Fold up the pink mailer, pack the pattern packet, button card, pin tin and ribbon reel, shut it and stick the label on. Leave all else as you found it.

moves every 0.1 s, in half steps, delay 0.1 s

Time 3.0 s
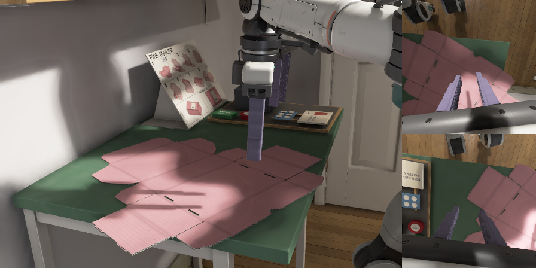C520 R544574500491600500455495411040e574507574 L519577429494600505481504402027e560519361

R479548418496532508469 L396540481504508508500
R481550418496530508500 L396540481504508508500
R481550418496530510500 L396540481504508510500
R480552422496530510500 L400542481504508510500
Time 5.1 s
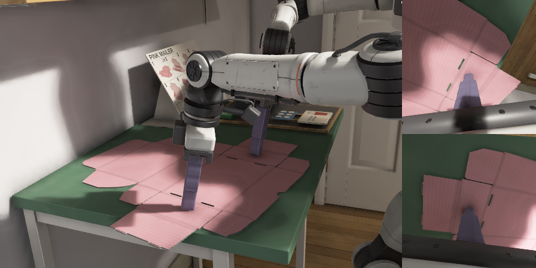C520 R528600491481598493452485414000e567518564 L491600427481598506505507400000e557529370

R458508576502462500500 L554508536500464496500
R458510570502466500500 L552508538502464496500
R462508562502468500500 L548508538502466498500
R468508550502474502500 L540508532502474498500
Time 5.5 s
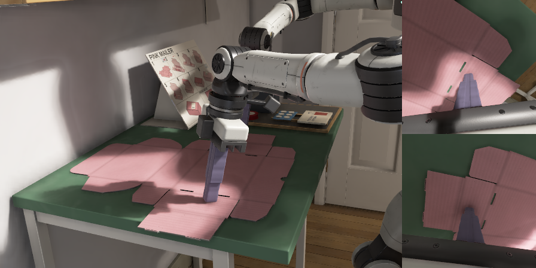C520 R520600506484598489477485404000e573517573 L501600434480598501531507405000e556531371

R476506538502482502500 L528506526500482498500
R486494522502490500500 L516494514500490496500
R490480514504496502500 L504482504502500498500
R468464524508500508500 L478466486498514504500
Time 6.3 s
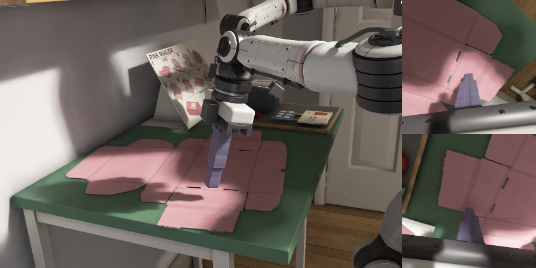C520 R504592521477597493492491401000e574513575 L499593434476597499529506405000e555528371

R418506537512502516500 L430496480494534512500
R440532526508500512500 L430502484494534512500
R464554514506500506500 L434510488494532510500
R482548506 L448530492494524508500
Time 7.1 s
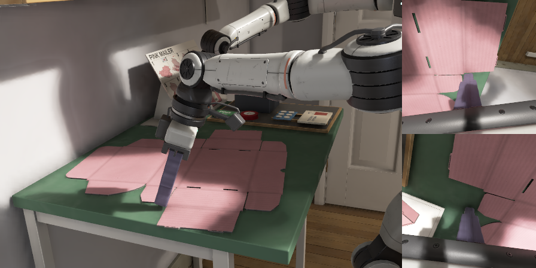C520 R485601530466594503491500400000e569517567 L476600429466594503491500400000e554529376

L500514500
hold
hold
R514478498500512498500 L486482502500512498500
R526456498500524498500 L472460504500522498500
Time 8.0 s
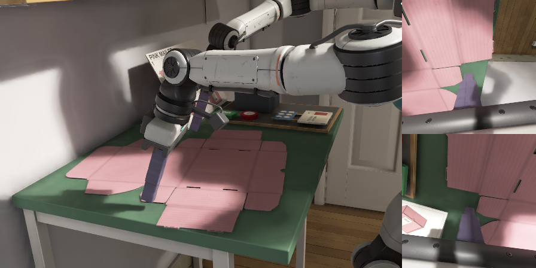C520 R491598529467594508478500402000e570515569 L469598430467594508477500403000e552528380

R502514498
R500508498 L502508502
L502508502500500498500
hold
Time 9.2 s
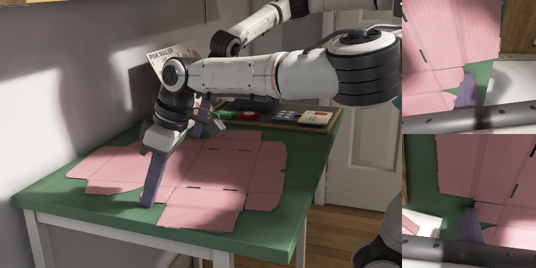C520 R492601526467594509477501403000e568516567 L469601432467594507477499403000e551529383

R496466484 L504466516
R496464478 L506464520
R494464472 L506464526
R492464466 L508466532
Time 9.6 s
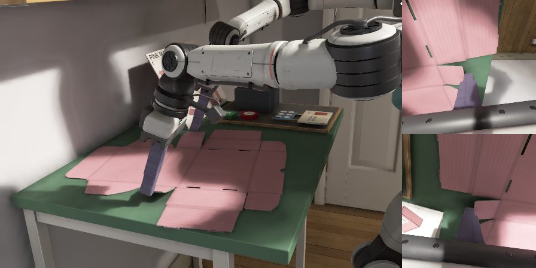C520 R491594525467594509476501403000e568513567 L469594434467594506477498403000e550526383

R492470462 L508470536
R490482458 L510480542
R490492452 L510492546
R488506448 L512508550
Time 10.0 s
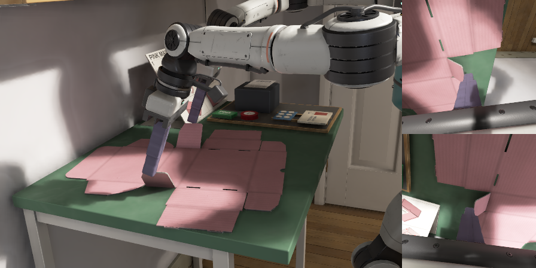C520 R490587518467594509477501403000e566510563 L471587440466594507477499403000e549523385

R486512448496500500500 L512512552504500500500
R488520448486500504500 L514520554514500496500
R488528448474500506500 L512530552526500494500
R490536456470500508500 L510536544532500492500
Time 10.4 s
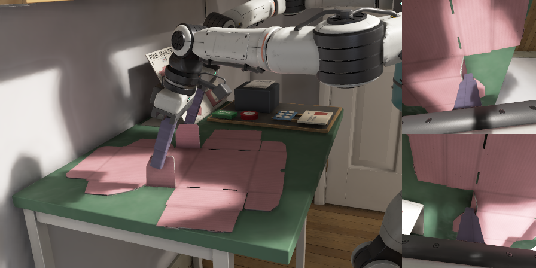C520 R487589507466594504477496403000e563513556 L474589451468594511477504403000e548525390

R490538464470500508500 L508538534530500494500
R494536476480500506500 L506536524518500496500
R496530484 L504530516
R498520492 L502518508
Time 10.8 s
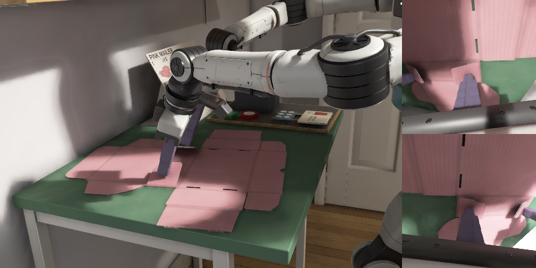C520 R485597499461591486477476406000e565520559 L475597459472591529478524405000e550532389

R500504500502498498500 L500506498
R504480520512498496500 L494480478490500502500
R512454546520500494500 L490454452478500504500
R524456570516500492500 L490454426480500500500
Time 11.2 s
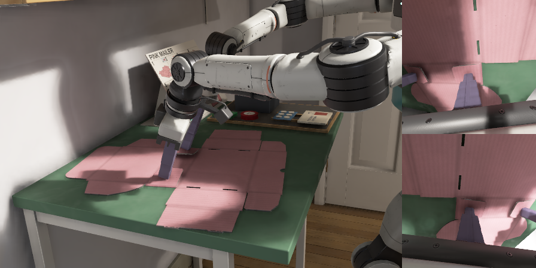C520 R485597500463592489478479405000e564519558 L475598458472592527477521405000e550531389

R537478580508500488500 L499478414488500494500
R558496566504500488500 L521496416492500490500
R576500542504498488500 L548500428490502490500
R590504521506498486500e526482538 L572504442490502490500
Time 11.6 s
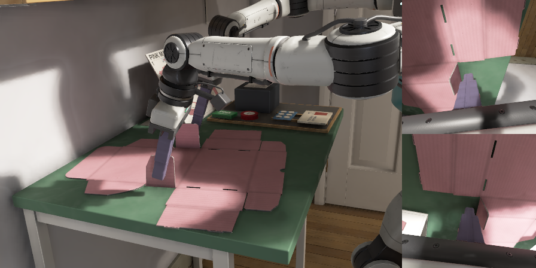C520 R494591515469595496477488403000e569514568 L476592441474595517478511403000e551526381

R594508505504500486500 L582508453492500490500
R596510497504500486500 L586510459492500490500
R596510497504500486500 L588510461492502490500
R596508497504500488500 L588510461492502490500
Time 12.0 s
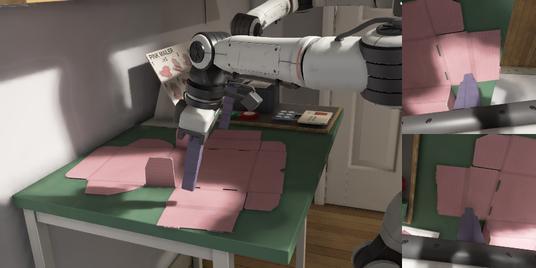C520 R514593517478597499477494403000e575512576 L492593430480597511477506403000e557525367

R596508499504500488500 L588510461492500488500
R596510499504500486500 L588510461490500488500
R590510499502500486500 L582508463492500490500
R558506498 L552506476496500494500
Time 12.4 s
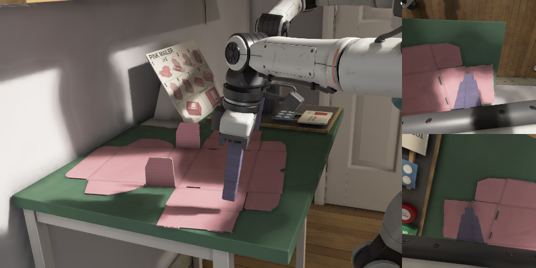C520 R535594517486599502477498403000e579512580 L511594421487599504477501403000e564525357

L518504492498500496500
L502502500
hold
hold
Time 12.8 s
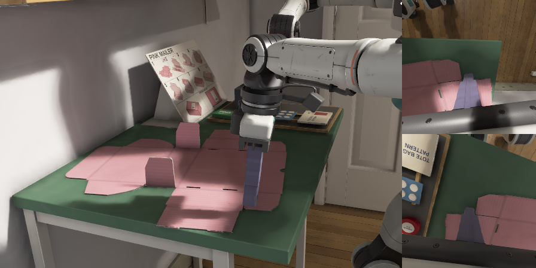C520 R542595517489599502477500403000e580512582 L518595418490599502477500403000e567525354

hold
R498518500 L500518502
R498534498500498500500 L500534504
R498532498 L500534504
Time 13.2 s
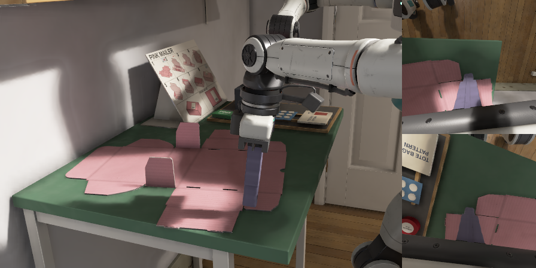C520 R542596516490599502477500403000e580513581 L518596418490599502477500403000e567525354

R498522498500500500500 L500520504
R498510494 L502510506
R498502488 L502504512
R496502484 L504502516
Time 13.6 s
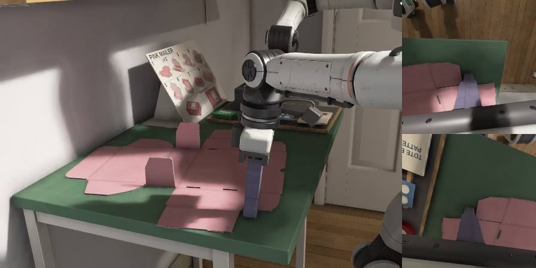C520 R541601516490599502477500403000e579515580 L518602419490599502477500403000e566527355

R496500486 L504500518
R496492488 L504494512
R498484490 L502484510
R498474488 L502472512
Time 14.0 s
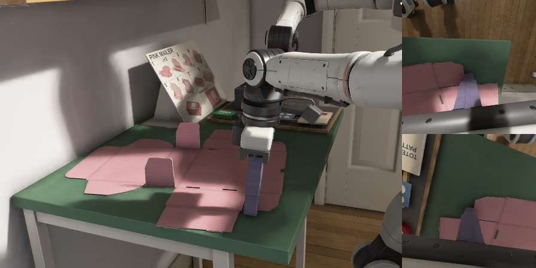C520 R541601514490599503477501403000e577515578 L519601420490599501477499403000e565527356

R496466484e494476494 L504466516
R494462480e492474492 L506464522
R494462474e488482488 L506464526
R492468468 L508468532
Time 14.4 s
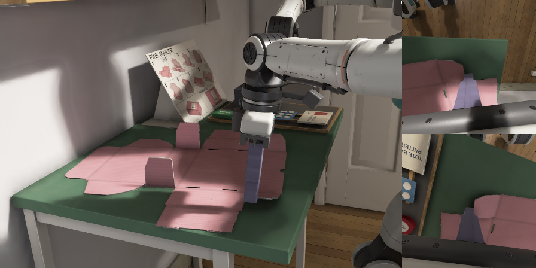C520 R541595512490599504477501403000e576511577 L519594422489599501477498403000e564525357

R492472464 L508472536
R490480460 L510482542
R490492456 L510492546
R488504454 L512504550
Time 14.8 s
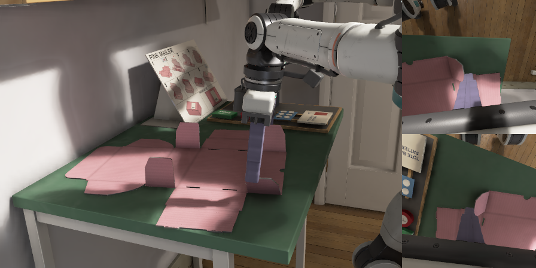C520 R539588506490599503477501403000e572508573 L521588428490599501477499403000e561523360

R488510450 L512512550504500500500
R486520448486500504500 L512522552514500496500
R486528448474500506500 L512528552526500494500
R490534456468500508500 L512534546532500492500
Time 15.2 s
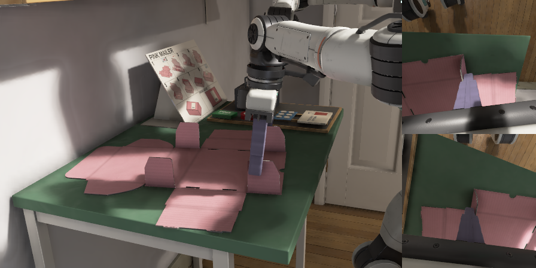C520 R537590495489599499477496403000e568511566 L523590439491599506477504403000e558525366

R492538462470500508500 L510538536530500494500
R494536474480500504500 L504536524518500496500
R496530484 L502530516
R498520492 L502520508502500500500
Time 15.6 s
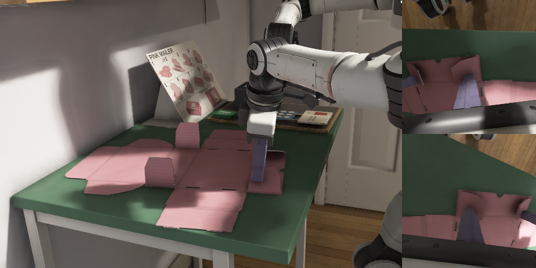C520 R535598487485597479478476405000e571519570 L525598447495597525478523405000e562532363

R498510500 L502512506
R498510512 L508510516
R496510528 L516510530
R496510540 L522510540
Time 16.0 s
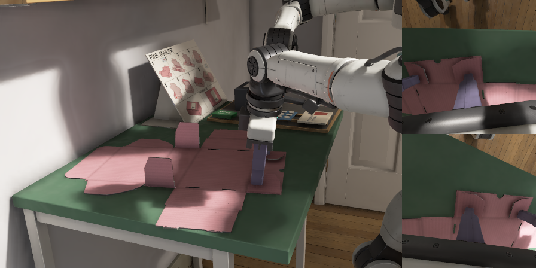C520 R534600487485597479478476406000e571520570 L525600449495597525478524405000e561533364

R496510538 L524510540
R496510524 L516510526
R498504512502500500500 L510504512
R500470508506500500500 L506470502498502500500
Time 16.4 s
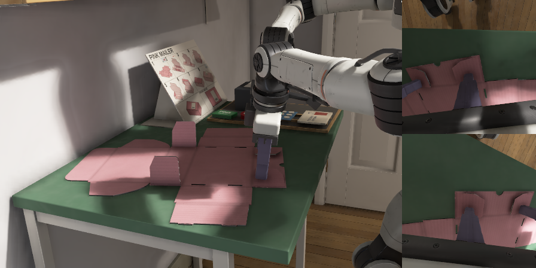C520 R534600494485596478478475406000e575519575 L528600455494597525478523405000e559534368

R498432512508500500500 L502432496494500500500
R496408512 L494410498
R490412520e506452512 L486418506498498500500
R474442550506498500500 L456456526492492500500
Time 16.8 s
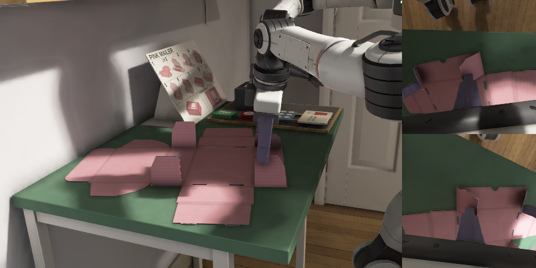C520 R533587496485597482478479405000e575513576 L529588455494597523478521405000e557528369

R459474582510494500500 L428498544486482502500
R455496598510494500500 L424534548486480502500
R457504600512494502500 L434554540488484502500
R463510598512492502500 L458574520
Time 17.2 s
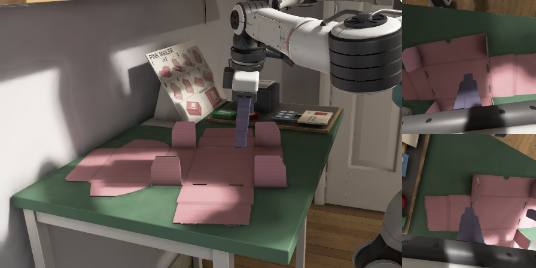C520 R526579511485598487481484403000e580508581 L516585463492599514487513402000e550524383

R465518600512492502500 L478584506498498504500
R467522600512494502500 L492570500
R467526596512494502500 L498542500
R475548580514494502500 L500518500
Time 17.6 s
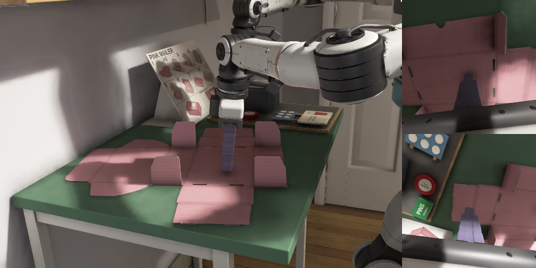C520 R518583533484599494487492401000e585509586 L510600465491599511491510401000e550530391

R484568558512494502500e502512502
R490548532508496502500e500506500
R496516510e500502500
Re500500500
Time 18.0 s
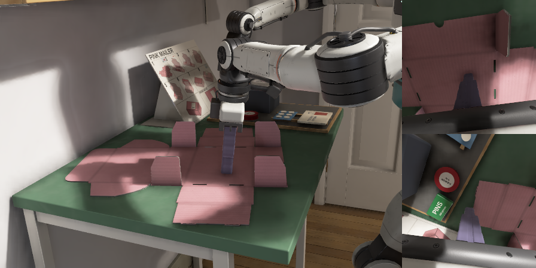C520 R515593546483599501491499400000e587512587 L510601465490599511491510401000e550531391

hold
hold
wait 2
R496502500
hold
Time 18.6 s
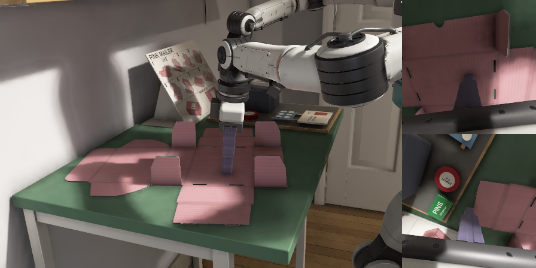C520 R515593546483598502491500400000e587512587 L510601465490599511491510401000e550531391

hold
hold
R508522502500504500500
R514544502500506500500
R512542502500506500500
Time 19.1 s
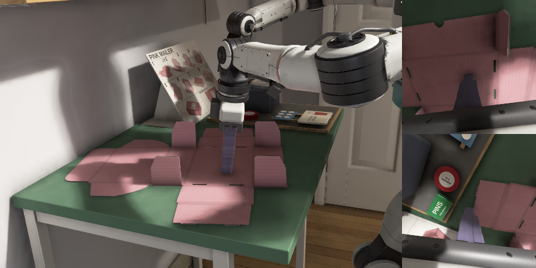C520 R515595546483598502490500401000e587512587 L510601465490599511491510401000e550531391

R504526500
R498514494
R496506488
R496502484
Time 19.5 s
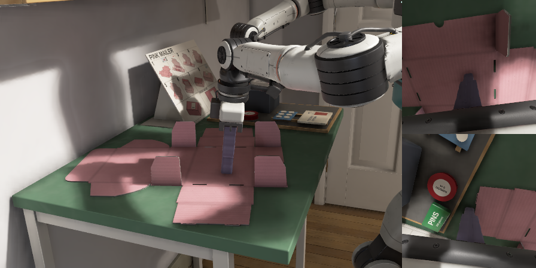C520 R517601546483598502487500401000e587515587 L510601465490599511491510401000e550531391

R496502484
R496494486
R494484486
R494474482494498506500
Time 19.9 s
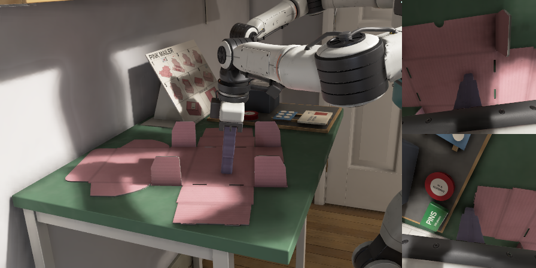C520 R517601545483598504487502401000e585515586 L510601465490599511491510401000e550531391

R494468480488498514500
R496464476480500518500
R496462472474500522500
R494464466472502522500
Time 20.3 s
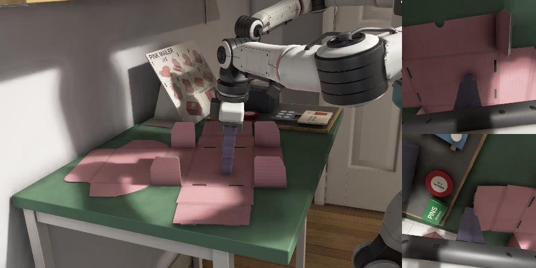C520 R516595543475597498487494401000e590513590 L510601465490599511491510401000e550531391

R494470460472502522510
R494478458472502522508
R496484458470504520522
R496482460470506520500
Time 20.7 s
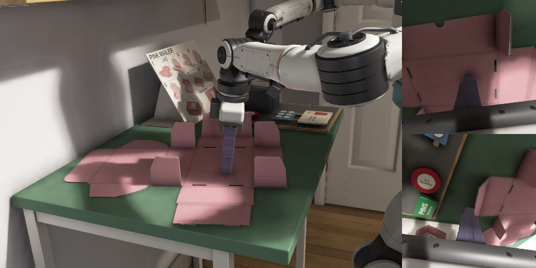C520 R515588537459589481488474404003e600514596 L510601465490599511491510401000e550531391

R496478462470506520530
R494476460470506520500
R494480460470508520525
R494490456470512520500
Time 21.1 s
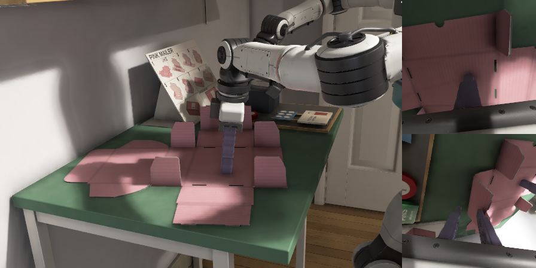C520 R514583529445576465489452413039e608516599 L510601465490599511491510401000e550531391

R494500454472512520500
R496506452474506514500
R494506452474500506504
R488508454480498502500
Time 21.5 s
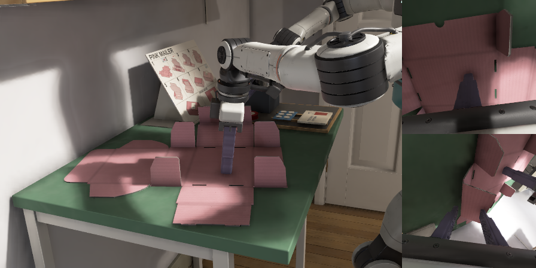C520 R513582519432559456491433426053e611522599 L510601465490599511491510401000e550531391

R484508456488500500500
R486498458498500500500
R488488460508500498496e462504484
R490490454514500498500e452504478
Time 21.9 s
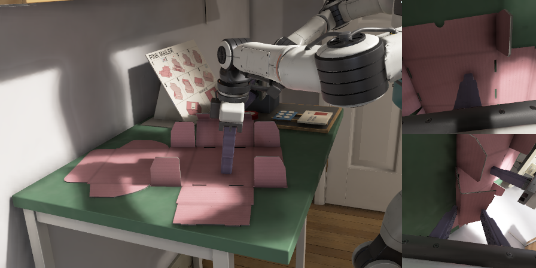C520 R511582509432553450492426433058e607528596 L510601465490599511491510401000e550531391

R490498448516500498494e446510472
R492508452518500498500
R494514458518500498493
R496518466514500498500
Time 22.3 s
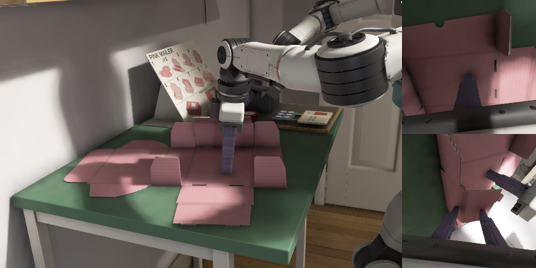C520 R509581499432560457491435425052e595530590 L510601465490599511491510401000e550531391

R496520474510500498500
R496514486
hold
hold
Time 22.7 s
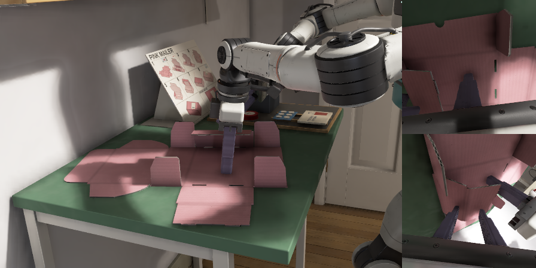C520 R509584493433564462490442419049e588532585 L510601465490599511491510401000e550531391

R526488530498500496503
R552476558498504492504
R552472560496512484500
R542476548494518476500
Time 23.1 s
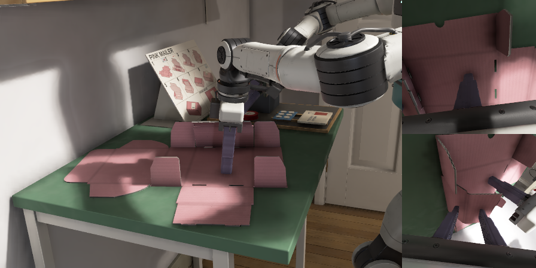C520 R514581499434565463487441420054e595529590 L510601465490599511491510401000e550531391

R536476542494522472500
R536476538492524470503
R540478526492524470500
R542478512492522470500 L502512498500498498500
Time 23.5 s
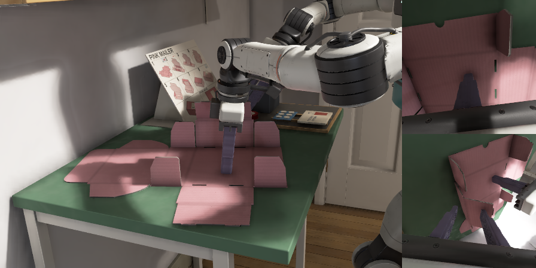C520 R523576509442575469464442427056e601522595 L510601465490599511491510401000e550531391

R546480494494522470500 L500492494502484496500
R548484480494522470503 L500472488504470496500
R546488470494522470500e460482482 L498452486504464496500
R538492464492522472512e454486472 L500448486504464496500
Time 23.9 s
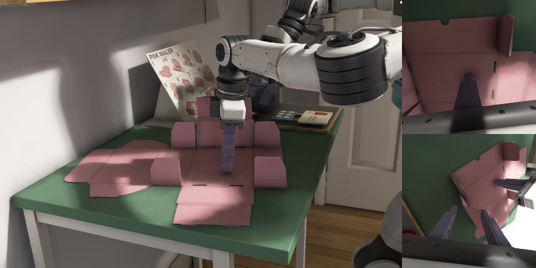C520 R533571509455585473440449438059e598519594 L510598464491599511502511401000e550530389

R522500458492524472500 L500450486502464496500
R508508452492524470512 L502454486502464494500
R494516446494522470500 L510462484504464494500
R484520442494522472512 L520468480504464496500
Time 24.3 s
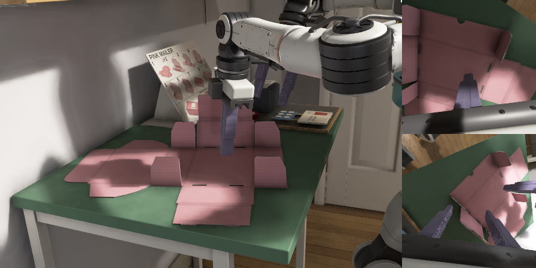C520 R539571500470592475420461454083e586517586 L510587461491599511530513405000e549526387

R480524442492522472500 L532476476502464496500
R478524444492522472512 L540482474502464494500
R478526446492522474500 L544488474502464494500
R480528448492522474509 L546488474504464494500
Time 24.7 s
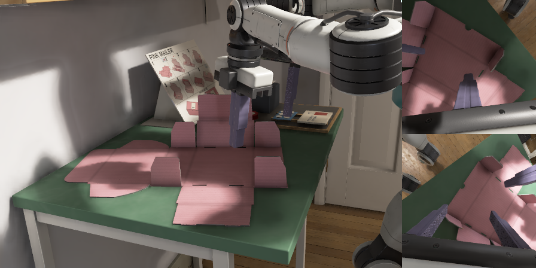C520 R535576487487596474407479470107e574520573 L516581456491599511555514417000e551525380

R484532458492526476500 L546488474504464494500
R486534468494530480508 L546488474502464494500
R488540478494530482500 L546490476502464494500
R490546484494530484503 L546494476502464494500
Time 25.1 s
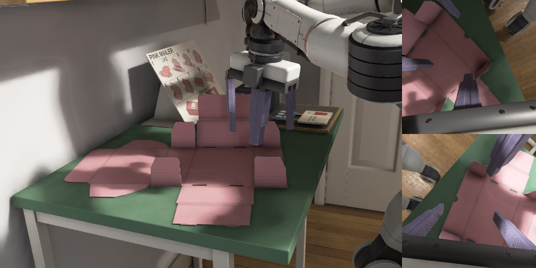C520 R531583478499595470401496490124e568525563 L526579450491599511576514436000e554525372

R492560486496524488500 L548498480502464494500
R494570488498516492500 L548502484504464494500
R498556496498510496500 L548506484504464494500
R500534500 L550510486502464494500
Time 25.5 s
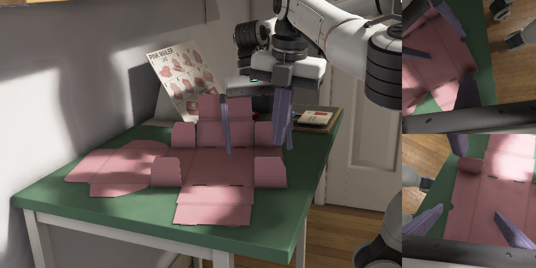C520 R530595474504594467401506508127e568532560 L537578446492599511591512459000e558526366

R500524502500500502500 L546514490502464494500
R500526502 L536526492502466496500
R502526502 L516554496502478496500
L496578502
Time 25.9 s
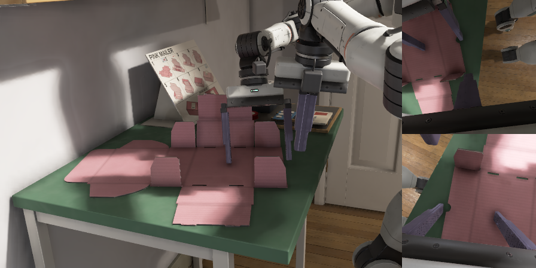C520 R529599474501594467401504510126e569534560 L547581443492599511598510485000e561529363

L484570502
L482544502500500500500
L488520502
hold
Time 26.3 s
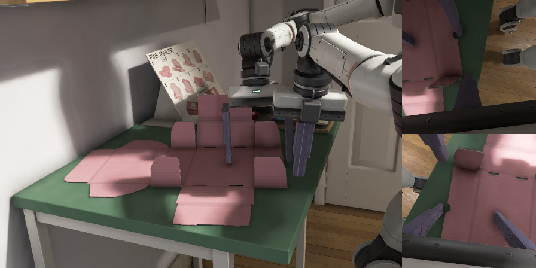C520 R529600474499594467401502510126e569534561 L545594444493599511599508489000e563535363

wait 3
L496502500
L494502500
hold
hold
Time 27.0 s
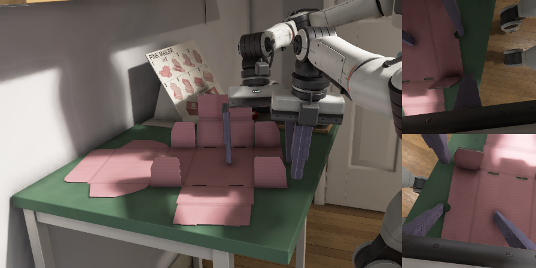C520 R529600474499594467401502510126e569534561 L544595444492599511599509489000e563535363

hold
L488496500
L478488500
L476478500
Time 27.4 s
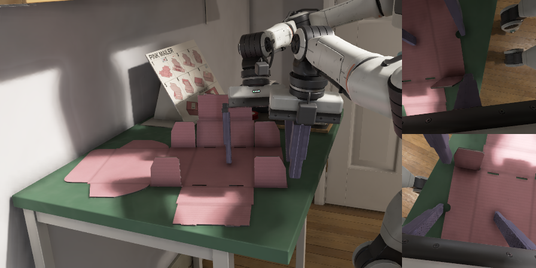C520 R529600474499594467401502510126e569534561 L543594444492599511599509489000e563535363

L476470502
L470468504
L464468504
L460472504
